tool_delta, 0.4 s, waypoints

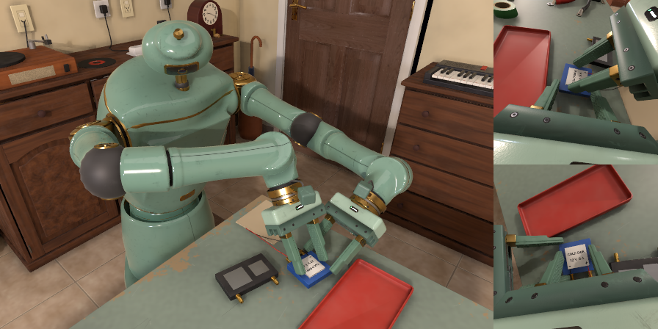R 119 505 483, 33 82 -47, -82 0 -58, 48. L 146 513 503, -66 57 -48, -58 1 81, 60. Camera 533, 0 52 85, 100 0 0

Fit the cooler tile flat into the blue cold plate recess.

R503501494500499500498 L499500501499499500495
